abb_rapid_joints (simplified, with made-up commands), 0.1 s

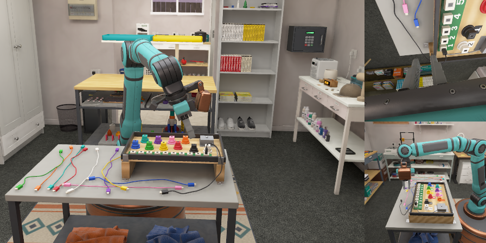R joints -43 16 78 21 81 -81, 580 589 189, -19 31 -93, -85 -53 0, 21. Camera 1610 1023 568, -87 -39 -29, -42 91 2
MoveAbsJ [-42.8,16.4,78.0,21.2,81.5,-81.4], v10, fine, tool0;
g_MoveTo 21.4;

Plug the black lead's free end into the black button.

MoveAbsJ [-45.9,21.7,70.4,0.1,87.6,-81.4], v1000, fine, tool0;
